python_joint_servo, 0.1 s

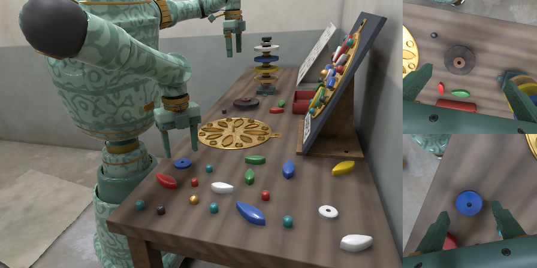R joints 103 42 -121 127 -128 78 -70, 365 -176 47, -1 0 -100, 70 72 -1, 65. L joints 113 84 -93 132 137 -118 88, 353 354 221, 1 0 -100, 0 100 0, 110. Torso joints 283. Base. Camera 709 -757 388, -40 82 -41, 91 40 -8
right.servo_j([1.799, 0.739, -2.115, 2.221, -2.236, 1.359, -1.227])
right.gripper.move(0.065)
left.servo_j([1.970, 1.470, -1.629, 2.311, 2.389, -2.057, 1.538])
left.gripper.move(0.110)
torso.move(0.283)
base.move(0.000, 0.000, 0.000)

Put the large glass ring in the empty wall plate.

right.servo_j([1.784, 0.737, -2.119, 2.216, -2.254, 1.355, -1.206])
left.servo_j([1.968, 1.482, -1.628, 2.306, 2.389, -2.066, 1.529])
